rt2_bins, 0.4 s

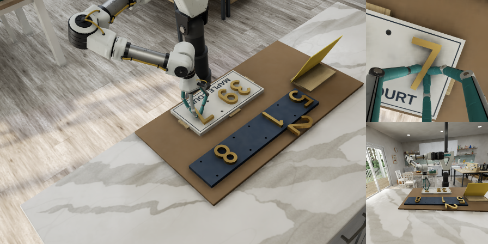R 360 -322 45, 9 3 -100, -24 -97 -5, 6, tips 0 -17 199, 5 3 198, -5 3 199. Base. Camera 1265 -1029 1177, -57 40 -71, 65 75 -10

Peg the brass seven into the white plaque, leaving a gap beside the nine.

0 128 128 128 128 128 128 226 128 118 129 136 135 129 120 135 129 128 128 128
